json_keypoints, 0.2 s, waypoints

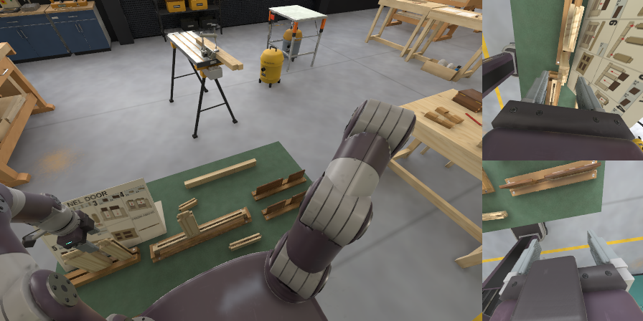R 239 -499 1025, 0 0 -100, 0 -100 0, 94. L 422 334 1026, -1 -1 -100, 100 -1 -1, 54. Base. Camera 13 -33 1693, 60 -27 -75, -41 -91 0
{"right": {"points": [239.2, -499.6, 1144.9, 239.0, -442.3, 1025.1, 239.0, -556.3, 1024.8]}, "left": {"points": [422.5, 335.3, 1146.2, 458.7, 333.6, 1025.9, 384.5, 334.5, 1026.5]}, "base": [0.0, 0.0, 0.000]}

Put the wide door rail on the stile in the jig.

{"right": {"points": [239.2, -499.3, 1145.0, 239.1, -442.2, 1025.1, 239.1, -556.2, 1025.0]}, "left": {"points": [425.1, 381.9, 1142.0, 461.5, 381.6, 1021.8, 387.3, 382.4, 1022.2]}, "base": [0.0, 0.1, 0.000]}
